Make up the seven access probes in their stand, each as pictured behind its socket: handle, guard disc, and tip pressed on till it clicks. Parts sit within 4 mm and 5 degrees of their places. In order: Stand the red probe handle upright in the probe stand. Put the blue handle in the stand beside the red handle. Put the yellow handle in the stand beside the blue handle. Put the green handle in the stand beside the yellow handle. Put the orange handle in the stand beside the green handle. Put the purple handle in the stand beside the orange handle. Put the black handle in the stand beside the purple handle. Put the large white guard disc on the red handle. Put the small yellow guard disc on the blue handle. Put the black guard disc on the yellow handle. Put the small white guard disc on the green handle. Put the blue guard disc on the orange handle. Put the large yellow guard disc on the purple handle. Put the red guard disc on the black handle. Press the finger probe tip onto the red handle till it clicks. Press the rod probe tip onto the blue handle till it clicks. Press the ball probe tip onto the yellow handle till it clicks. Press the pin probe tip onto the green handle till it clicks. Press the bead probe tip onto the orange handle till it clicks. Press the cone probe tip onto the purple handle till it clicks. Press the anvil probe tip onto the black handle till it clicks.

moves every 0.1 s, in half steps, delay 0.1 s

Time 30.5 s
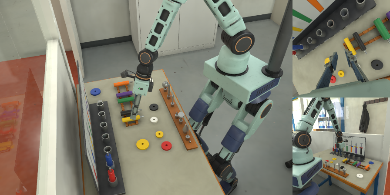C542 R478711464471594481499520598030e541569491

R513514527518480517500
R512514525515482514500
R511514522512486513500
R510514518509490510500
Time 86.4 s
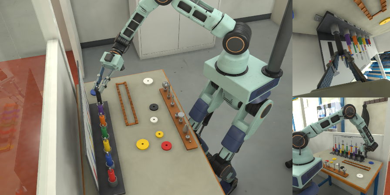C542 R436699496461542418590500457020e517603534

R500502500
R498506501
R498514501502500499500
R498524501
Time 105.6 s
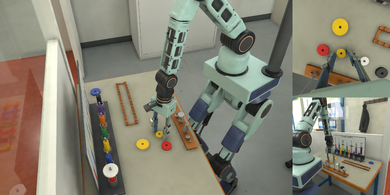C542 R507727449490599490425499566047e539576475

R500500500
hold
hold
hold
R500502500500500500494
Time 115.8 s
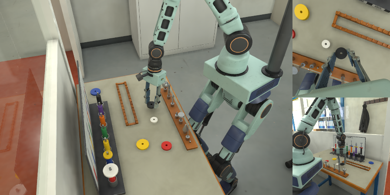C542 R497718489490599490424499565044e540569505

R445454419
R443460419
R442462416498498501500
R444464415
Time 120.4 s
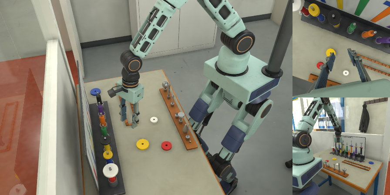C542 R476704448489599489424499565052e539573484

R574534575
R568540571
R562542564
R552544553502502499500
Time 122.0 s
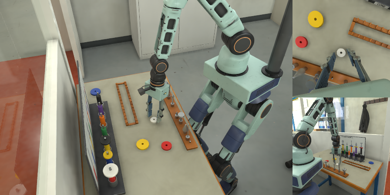C542 R501725472490599490425499567047e535573493

R500508500
hold
hold
hold
R500500500500500500482
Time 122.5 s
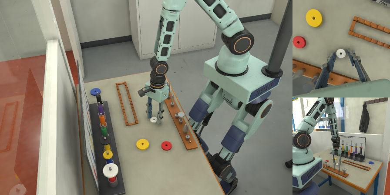C542 R500727472490599490425499566047e533575492

hold
hold
hold
hold
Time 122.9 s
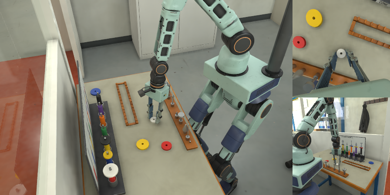C542 R500727472490599490425499566035e533575492

R500500500500500500493
R500500500500500500504
hold
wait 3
R499486498
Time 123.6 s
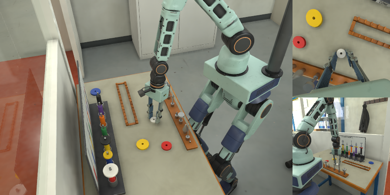C542 R500727472490599490425499566034e533575492

R494468495
R477448486500498500500
R456434474
R438432463
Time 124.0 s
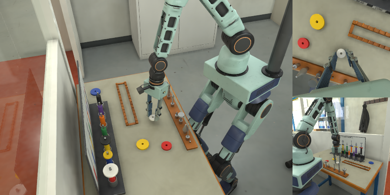C542 R498720471490599490425499566034e538571493

R427438454
R419446450
R415450449
R415454449
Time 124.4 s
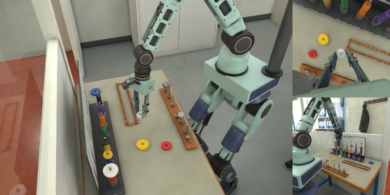C542 R485708463490599490425499566034e541570490

R415458449
R412464448
R414468447
R422474451
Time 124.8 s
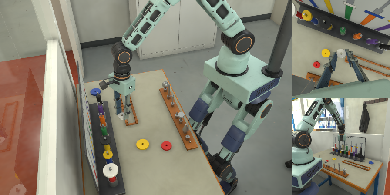C542 R467698452491599490425500566034e535575486

R432482458
R446492469
R462502479
R481512487
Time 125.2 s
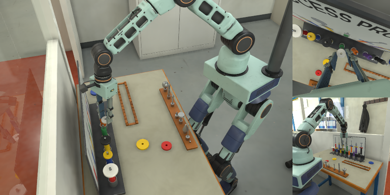C542 R449693442491599490425500566034e527584481

R494514495
R498510501
hold
hold
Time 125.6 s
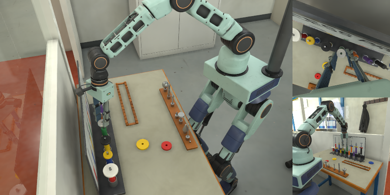C542 R447695440490599490425499566034e525587480

hold
R502504499
R504508499
R502514499
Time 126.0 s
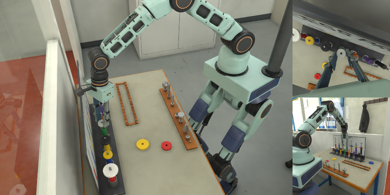C542 R447696440490599490425499566034e525587480

R500518500501500502500
R500522500
R502524499
R500520500
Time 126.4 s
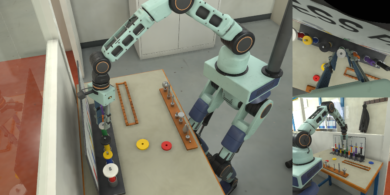C542 R447700440489599490425498566034e524588479

R498512501
hold
R500502500
hold
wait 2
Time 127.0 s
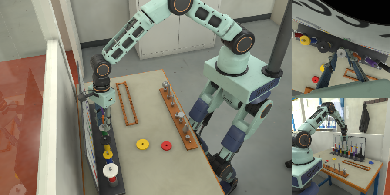C542 R447702440489599490425498566034e523589479

R500500500500500500532
hold
hold
hold
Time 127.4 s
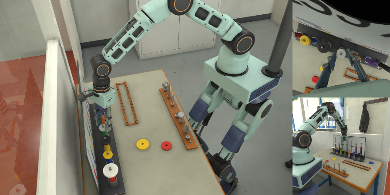C542 R447702440489599490425498566048e523589479

hold
hold
R501498502
R504490505
R507476510
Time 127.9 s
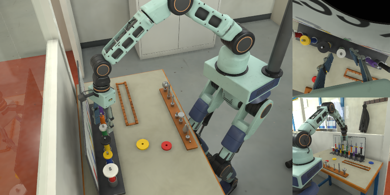C542 R447702440489599490425498566067e524589479

R513460529502502499500
R516450551
R511452576499502498500
R500464592
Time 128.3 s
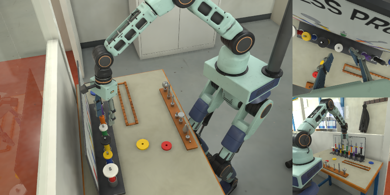C542 R450695447489599491425498567067e528582483

R486482603
R479496601501502497500
R474510598
R466518599500502500500
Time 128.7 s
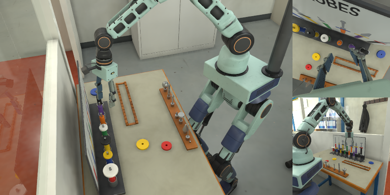C542 R448690468490599491426499567067e530578494

R461524596500502500500
R461528594
R459534590
R459536589
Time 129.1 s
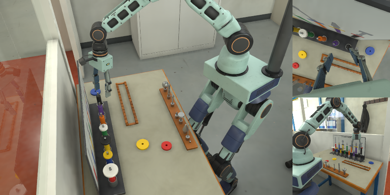C542 R441695489491599491427499568067e524583503

R458540587
R458546585501498502500
R457550583501496502500
R456552581501496502500
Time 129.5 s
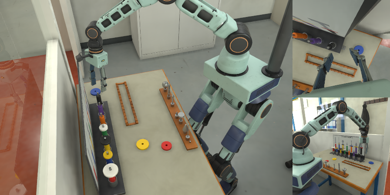C542 R432703508491599491426500568067e516594512

R462552571
R468552558501498502500
R475550541
R483544526
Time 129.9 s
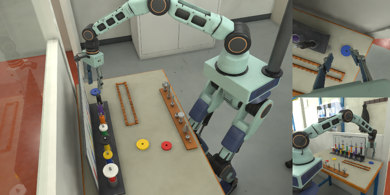C542 R424713523491599490425500566067e510610521

R491532511501502502500
R497520505
R500508500
hold
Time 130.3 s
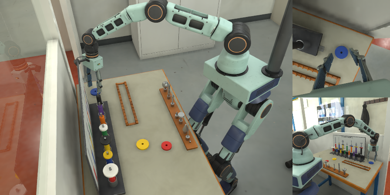C542 R421722528490599490425499566067e507617522

hold
hold
hold
R500510500
R501520502
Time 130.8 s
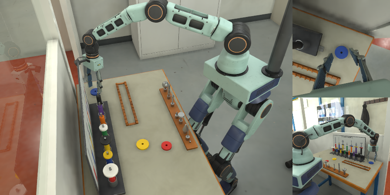C542 R422722527490599490425499566066e507616522

R501524502
R500516500
R500508500
hold
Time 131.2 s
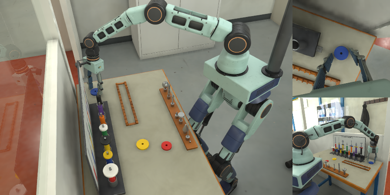C542 R422727528490599490425499566067e507619523

hold
hold
R500500500500500500483
hold
hold
